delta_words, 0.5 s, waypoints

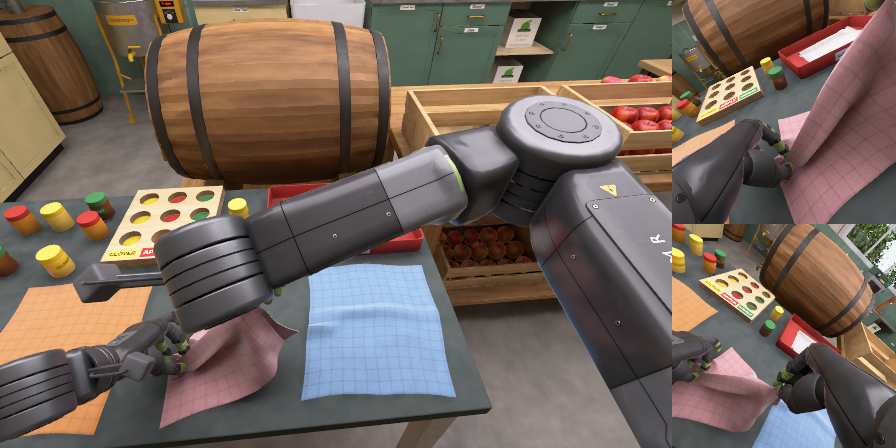R -121 393 253, -3 100 0, -11 0 99, 0, tips 14 44 122, 23 51 126, 5 46 125, -13 47 122, -28 49 109. L -257 551 234, 28 96 2, 8 0 -100, 31, tips 16 -41 124, 21 -55 125, 4 -120 123, -13 -52 120, -28 -83 109. Base. Head -3 42. Camera 573, 0 70 72, 100 0 0

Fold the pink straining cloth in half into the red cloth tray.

R right 11 away 2t505524487i496480490m500493496r500500500l500501500 L left 4 up 35 away 3 tipleft 1 close 15t501492497i499508496m500500501r500500500l500500500 B500500500
